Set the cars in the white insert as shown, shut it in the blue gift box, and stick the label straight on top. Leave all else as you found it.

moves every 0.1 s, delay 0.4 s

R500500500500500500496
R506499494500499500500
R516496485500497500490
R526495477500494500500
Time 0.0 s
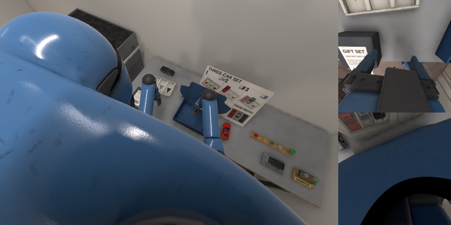C568 R550698334500600500577500436094e549640254 L471698359500600500577500436094e464648280

R535495470500491500494
R541496468500490500500
R544498469500489500496
R545502471500489499500
R547505474499489499500
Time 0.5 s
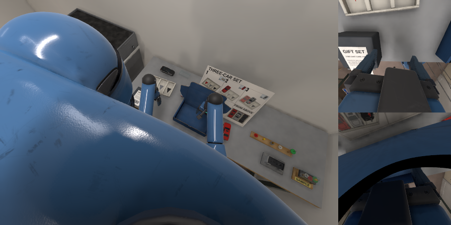C568 R559697326500600500581500442078e551642248 L471698359500600500577500436094e464648280

R548507478499490499500
R547510481499492500500
R542511486500494500500
R533510491500496499500
R520507495
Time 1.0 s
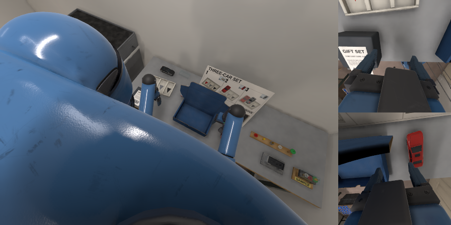C568 R584697311500600500591500459074e555646236 L471698359500600500577500436094e464648280

R508503498
hold
hold
hold
hold
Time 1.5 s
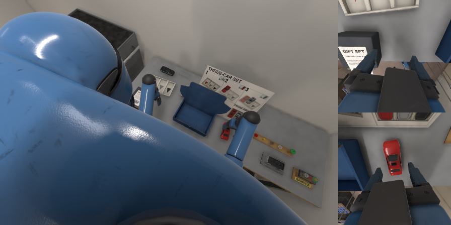C568 R600702305500600500594500467074e560645236 L471698359500600500577500436094e464648280

R499513502500501500500
R498527503500502500500
R498530502500502500500
R499525501
R500514500
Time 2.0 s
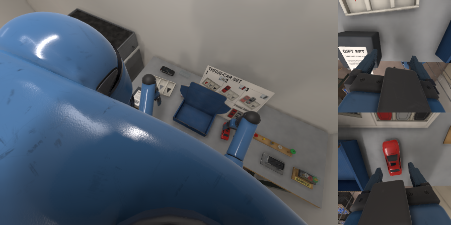C568 R601703305500600500594500467074e560645236 L471698359500600500577500436094e464648280

hold
hold
R500500500501500500466
R500500500
hold
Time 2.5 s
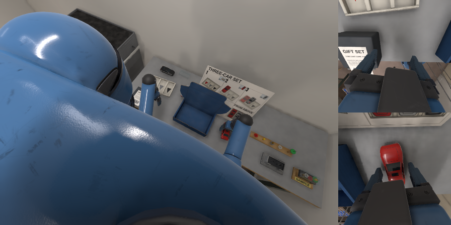C568 R600715306500600500594500465074e561645237 L471698359500600500577500436094e464648280

hold
hold
hold
hold
hold
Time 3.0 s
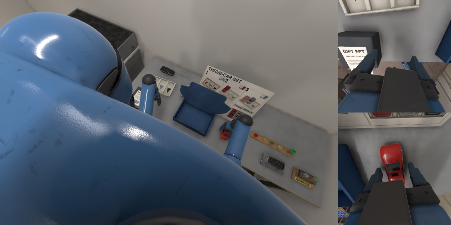C568 R600715306500600501594500465070e560645237 L471698359500600500577500436094e464648280

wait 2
R500485500 L498494498500505500484
R499470500500499500500 L496489497500509500480
R498465499500496500500 L495488496500509500500
R495467497501491500500 L495490496500508500500
R487469492503482499500 L497494498500505500500
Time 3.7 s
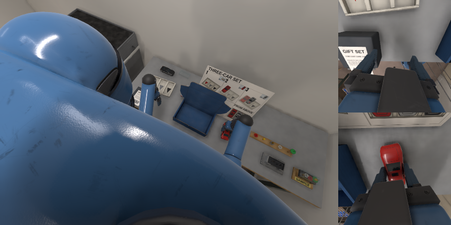C568 R600715306500600500594500465051e560645237 L471698359500600500577500436094e464648280

R478472485504474498500
R471474479505470496500
R466474475505468496500
R464475472505467495500
R463477471505467495500
